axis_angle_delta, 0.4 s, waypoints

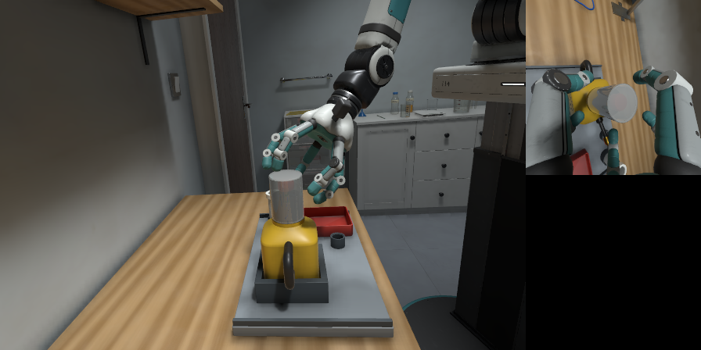R 653 165 235, 68 19 -71, 27 -96 0, 102, tips 0 -59 147, 56 -18 146, 34 48 146, -35 48 146, -56 -18 146. Camera 803 677 415, -17 -94 -30, -97 21 -9

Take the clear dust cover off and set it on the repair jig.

position: 1.1 0.2 -1.1; gripper: 10.2; thumb: 0.0 -0.1 0.0; index: 0.0 0.0 0.0; middle: 0.0 0.0 0.0; ring: 0.0 0.0 0.0; little: 0.0 0.0 0.0
